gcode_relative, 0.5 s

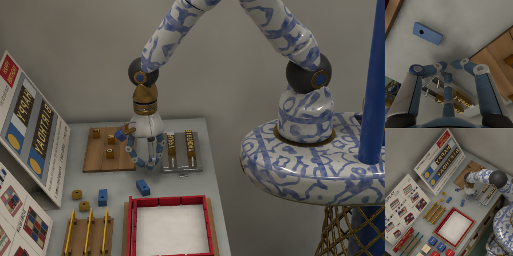R 468 12 40, 0 1 -100, 25 -97 -1, 16, tips 0 -13 145, 15 8 145, -16 7 145. Base. Camera 454 1406 851, -6 -89 -46, -100 8 -2

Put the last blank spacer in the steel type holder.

G91 G1 X-34.8 Y-35.9 Z27.6 A-0.2 B0.0 C-8.9 S1.1
M100 (thumb) 0.0 -1.3 1.0
M100 (index) -1.0 0.8 -0.1
M100 (middle) 1.1 0.9 -0.1
